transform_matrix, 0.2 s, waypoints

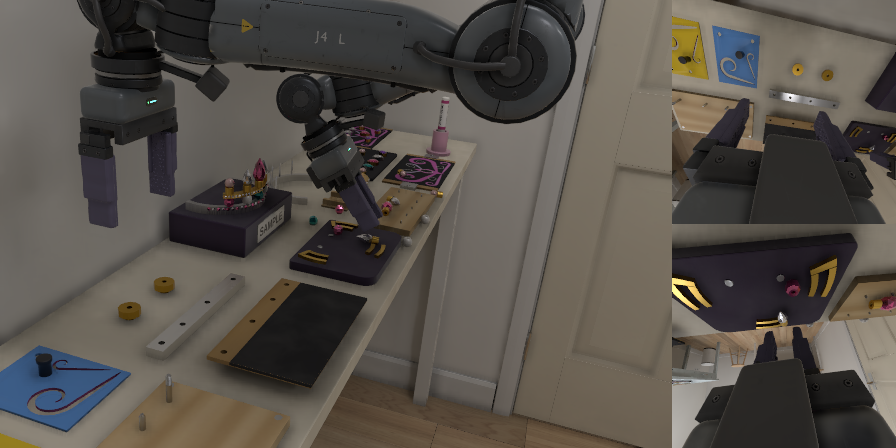R 253 -80 879, -57 -7 -82, 12 -99 0, 26. L 426 269 991, 0 0 -100, 0 -100 0, 94. Base. Camera 29 817 1247, 27 -88 -38, -94 -33 8
right matrix: 0.812 0.123 -0.570 0.253 0.102 -0.992 -0.069 -0.080 -0.574 -0.002 -0.819 0.879; gripper: 0.026
left matrix: 1.000 0.000 0.000 0.426 0.000 -1.000 0.000 0.269 0.000 0.000 -1.000 0.991; gripper: 0.094
base: 0.000 0.000 0.000

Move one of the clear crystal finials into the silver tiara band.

right matrix: 0.813 0.119 -0.570 0.254 0.098 -0.993 -0.067 -0.080 -0.574 -0.002 -0.819 0.873
